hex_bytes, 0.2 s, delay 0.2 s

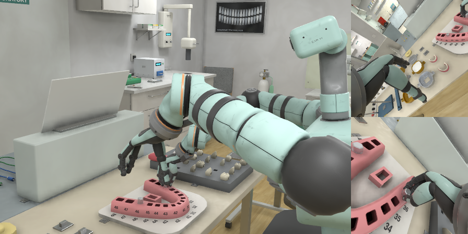R -16 499 1158, -2 100 -3, -86 0 50, 7, tips 10 30 103, 21 51 105, 4 48 103. L -54 288 706, 0 100 0, 86 0 -52, 81, tips 13 10 103, 18 -89 104, 3 -90 105. Base. Camera 556, 1 23 97, 100 -2 0

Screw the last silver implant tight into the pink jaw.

8008008007F07F69A0E617F47D480880B8148067FF8108017F17FD806800800800000800800800800800800800800800800800800
